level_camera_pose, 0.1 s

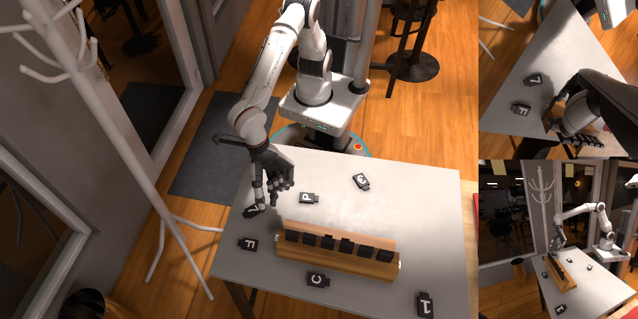R -36 931 533, -3 68 -73, 45 67 60, 29, tips 21 31 176, 22 102 178, 9 62 105, -14 57 93, -30 56 84. Base. Camera 1900, -11 79 60, 99 13 0
R491733383497568427545567560029t500500500i500500500m500500500r500500500l500500500 B500500500

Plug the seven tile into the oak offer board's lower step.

R488737388491579439517561577030i499500500
